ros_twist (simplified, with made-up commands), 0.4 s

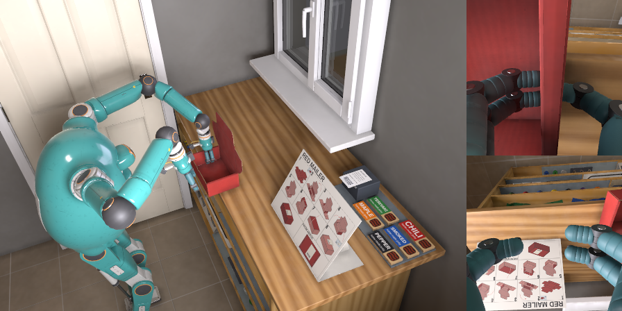R 361 -312 329, 25 0 -97, 1 100 1, 40, tips 0 -29 130, 12 28 131, -12 28 130. L 529 151 15, 1 0 -100, 0 100 0, 4, tips 0 14 129, 12 -8 131, -12 -6 130. Base. Camera 175 -1460 1389, 22 74 -64, 93 -35 -8

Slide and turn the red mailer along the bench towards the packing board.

right_twist: {linear: {x: 0.000, y: 0.000, z: 0.000}, angular: {x: 0.00, y: 0.00, z: 0.00}}
right_gripper: {position: 0.040}
right_thumb: {thumb_x: 0.000, thumb_y: 0.000, thumb_z: 0.000}
right_index: {index_x: 0.000, index_y: 0.000, index_z: 0.000}
right_middle: {middle_x: 0.000, middle_y: 0.000, middle_z: 0.000}
left_twist: {linear: {x: 0.000, y: 0.000, z: 0.000}, angular: {x: 0.00, y: 0.00, z: 0.00}}
left_gripper: {position: 0.000}
left_thumb: {thumb_x: 0.000, thumb_y: 0.000, thumb_z: 0.000}
left_index: {index_x: 0.000, index_y: 0.000, index_z: 0.000}
left_middle: {middle_x: 0.000, middle_y: 0.000, middle_z: 0.000}
cmd_vel: {linear: {x: 0.000, y: -0.011}, angular: {z: 0.000}}
